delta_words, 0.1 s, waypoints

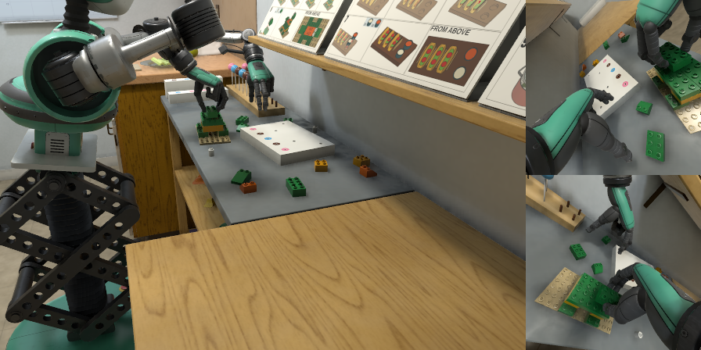R -166 351 1325, 3 100 -1, 99 -3 17, 25, tips 16 25 124, 24 65 126, 7 66 125, -10 43 56, -22 42 51. L -25 363 1423, 0 100 -1, -33 1 94, 96, tips 15 12 123, 24 -106 124, 6 -107 125, -10 -40 66, -22 -39 60. Base. Camera 1267, -1 40 91, 100 1 0

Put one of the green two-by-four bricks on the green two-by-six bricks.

R left 1 down 1 away 1 tipaway 0 close 14t505537484i496479492m499483492r500500500l501499500 L away 1t499500500i501499500m500500499r500500500l500500500 B500501500
